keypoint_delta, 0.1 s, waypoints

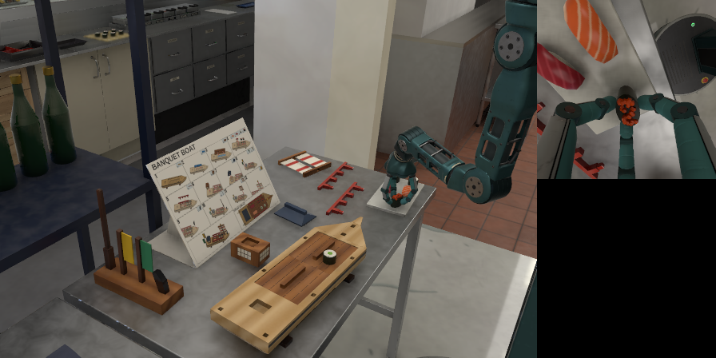R 423 790 1401, 0 100 0, 2 0 -100, 30, tips 0 -23 152, 21 12 152, -20 11 153. Base. Camera 831, 1 46 89, 100 -2 0

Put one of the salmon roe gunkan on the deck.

R492486496501500486500500513t500504499i495497498m505496498 B500500501
